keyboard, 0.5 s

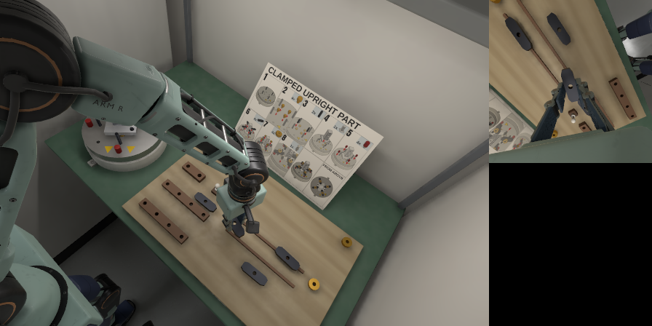R 59 707 276, 0 100 -1, -85 0 -53, 26. Base. Camera 821, 10 83 55, 99 -12 0

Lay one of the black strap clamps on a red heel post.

> a60 r18 w119 e6 x25
